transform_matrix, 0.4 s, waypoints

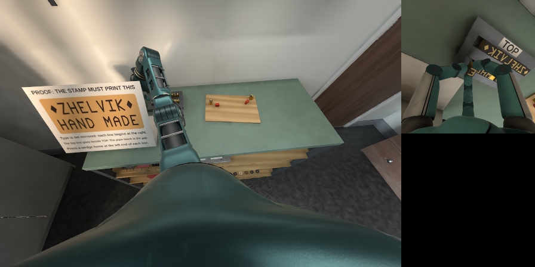R 656 206 67, 9 0 -100, 0 -100 0, 16, tips 0 -10 148, 17 10 152, -17 10 152. Base. Camera 97 -7 599, 50 -5 -86, -11 -99 0
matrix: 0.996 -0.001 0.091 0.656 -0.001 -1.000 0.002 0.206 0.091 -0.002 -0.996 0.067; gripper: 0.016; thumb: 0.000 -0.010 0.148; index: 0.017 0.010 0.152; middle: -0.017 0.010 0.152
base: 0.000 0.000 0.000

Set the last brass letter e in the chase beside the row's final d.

matrix: 0.997 -0.001 0.082 0.655 -0.002 -1.000 0.003 0.204 0.082 -0.003 -0.997 0.050; gripper: 0.001; thumb: 0.000 -0.011 0.148; index: 0.005 0.003 0.145; middle: -0.004 0.003 0.146
